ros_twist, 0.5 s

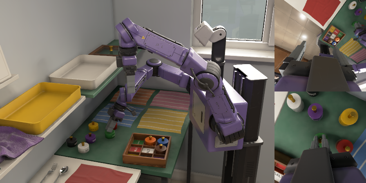R 569 -150 829, 48 11 -87, 24 -97 0, 14. L 474 215 1231, 0 0 -100, 0 -100 0, 94. Base. Camera 557 1340 1709, -9 -91 -41, -99 11 -3

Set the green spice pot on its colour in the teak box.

right_twist: {linear: {x: -0.038, y: 0.025, z: 0.070}, angular: {x: 0.00, y: -0.02, z: 0.06}}
right_gripper: {position: 0.000}
left_twist: {linear: {x: 0.000, y: 0.000, z: 0.000}, angular: {x: 0.00, y: 0.00, z: 0.00}}
left_gripper: {position: 0.094}
cmd_vel: {linear: {x: 0.000, y: 0.000}, angular: {z: 0.000}}
